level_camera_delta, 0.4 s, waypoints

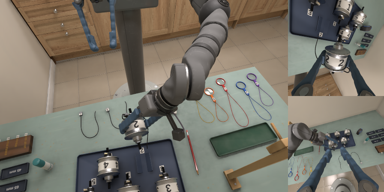R -119 289 357, 13 72 -68, -99 3 -16, 32. L -54 512 221, -54 84 -6, -79 -54 -30, 66. Camera 685, -4 83 55, 100 4 0

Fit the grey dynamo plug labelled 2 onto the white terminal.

R500500500500500500500 L514570447469501476491
